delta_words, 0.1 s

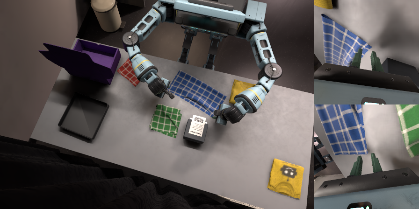R 6 1294 506, 26 93 27, -42 36 -83, 26. L 295 1292 338, -22 94 25, -29 18 -94, 27. Base. Camera 2142, -4 95 30, 100 4 0

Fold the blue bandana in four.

R left 1 up 28 near 1 tipnear 6 ccw 4 tipleft 3 open 4 L right 2 up 27 away 1 tipnear 5 ccw 2 tipright 1 open 4 B500500500
